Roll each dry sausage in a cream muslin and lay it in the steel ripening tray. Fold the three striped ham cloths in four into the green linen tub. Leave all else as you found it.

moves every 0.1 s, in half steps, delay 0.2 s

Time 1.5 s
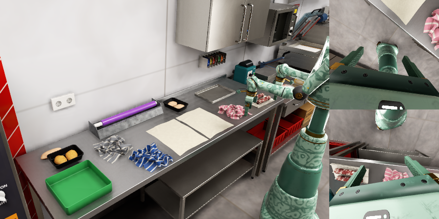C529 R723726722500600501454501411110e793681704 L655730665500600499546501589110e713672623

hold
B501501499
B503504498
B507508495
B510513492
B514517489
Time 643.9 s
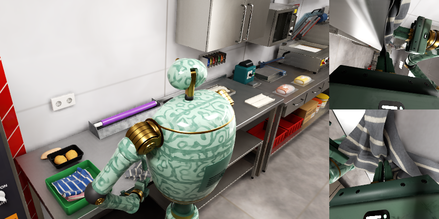C529 R483777565500600500436500577004e551715588 L491775542538509592504400508002e440714456

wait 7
R502496498
R504488499500502500500
R502482498500506500500
R500478498500508498500
R500480498500514498500
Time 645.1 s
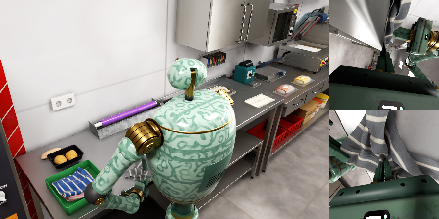C529 R483775565500600500437500578004e552715588 L491775542538509592504400508002e440714456

R501482496500518500500
R502488498500514500500
R502494498500506500500
hold
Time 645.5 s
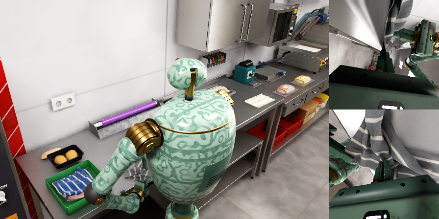C529 R484772565500600500445500584004e551715589 L491775542538509592504400508002e440714456

hold
R501494496500512500500
R504486493500522500500
R504484489500528500500
R505484487500528500500
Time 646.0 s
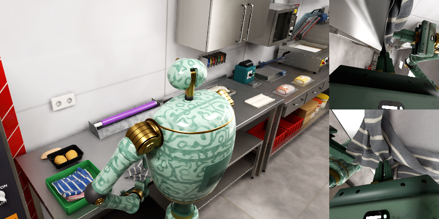C529 R484771565500600500447500585004e552715589 L491775542538509592504400508002e440714456

R505488487500528500500
R505490487500530500500
R507494487500530498500
R505496487500528498500e503510486
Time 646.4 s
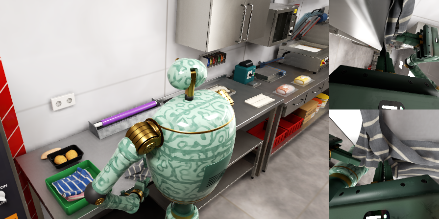C529 R485768562500600500467500594004e552715588 L491775542538509592504400508002e440714456

R505498487500528500500
R505500487500530500500
R504500489500530500500
R504500489500528500500
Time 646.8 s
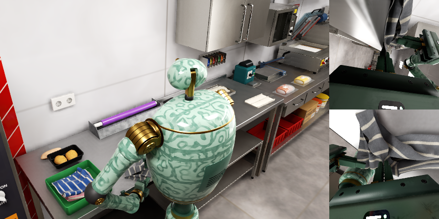C529 R486767559500600500487500599004e552717586 L491775542538509592504400508002e440714456

R503500486500528500500
R503500486500528500500
R505500487500526500500
R504500489500524500500
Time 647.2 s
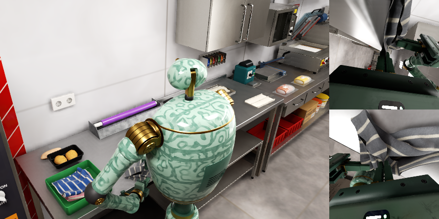C529 R486767557500600500508500600004e553718584 L491775542538509592504400508002e440714456

R502500488500524500500
R502500488500524500500
R502500488500522500500
R504502491500518500500
